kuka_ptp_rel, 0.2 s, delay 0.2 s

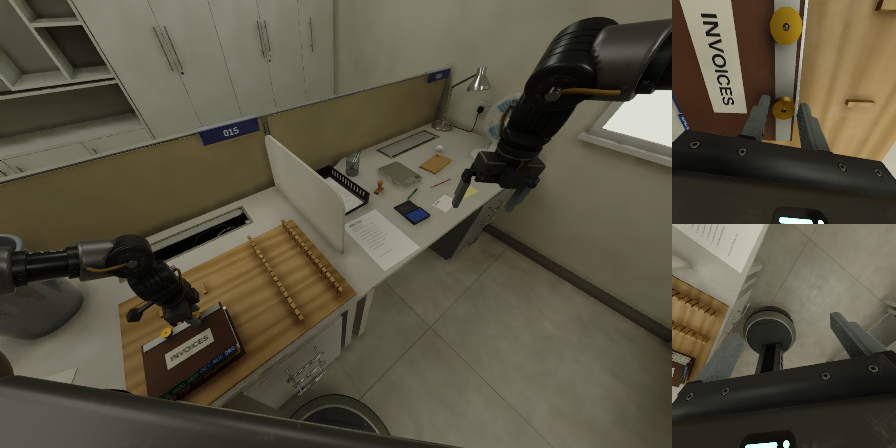R joints 125 28 -126 90 -72 30 147, 568 -285 428, 0 0 -100, 0 -100 0, 110. L joints 69 72 -106 112 -58 -19 -111, 343 464 99, 0 0 -100, 84 54 0, 35. Torso joints 830. Base. Camera 130 10 777, 69 8 -72, 12 -99 0

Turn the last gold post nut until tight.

R: PTP_REL {A1 0.14, A2 -0.05, A3 -0.01, A4 -0.11, A5 -0.10, A6 0.17, A7 -0.11}
L: PTP_REL {A1 1.10, A2 -0.04, A3 -1.07, A4 0.03, A5 0.12, A6 0.29, A7 23.75}
SET_torso({t1 -1.4})
